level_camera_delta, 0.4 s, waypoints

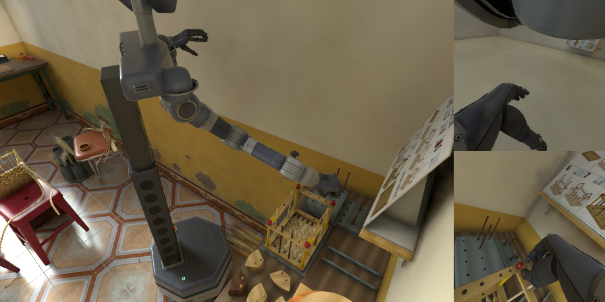R 355 756 680, 27 96 8, 96 -27 3, 4, tips 14 30 125, 16 58 126, 6 41 100, -10 41 66, -21 39 59. L -149 380 1332, 85 45 27, -52 73 44, 96, tips 15 12 123, 21 -106 124, 4 -106 125, -13 -107 122, -28 -104 102. Base. Camera 980, -3 62 79, 100 5 0

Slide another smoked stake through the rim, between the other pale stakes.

R558500611499500501501t500500500i500499500m499502508r500500500l500500500 L500500500500500500500 B500500500
